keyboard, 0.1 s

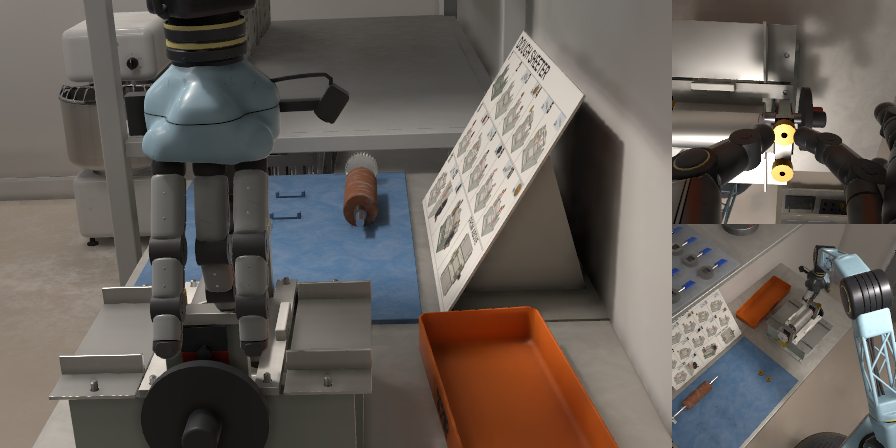R -98 305 714, 1 100 1, -4 1 -100, 18, tips 0 -21 175, 30 94 177, 0 20 177, -30 103 173. Camera 503, -1 35 94, 100 4 0

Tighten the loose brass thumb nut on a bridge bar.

> r1 e10 x15
